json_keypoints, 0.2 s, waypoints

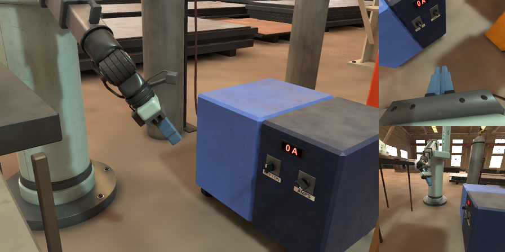R 400 566 495, -14 56 -81, 96 29 3, 4. Camera 1179 704 864, -91 -12 -39, -13 99 2
{"arm": {"points": [416.9, 498.5, 592.6, 388.0, 562.5, 494.5, 411.2, 569.6, 495.3]}}

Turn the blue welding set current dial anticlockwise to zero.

{"arm": {"points": [411.3, 543.8, 577.8, 379.3, 609.6, 482.2, 398.2, 617.0, 483.1]}}
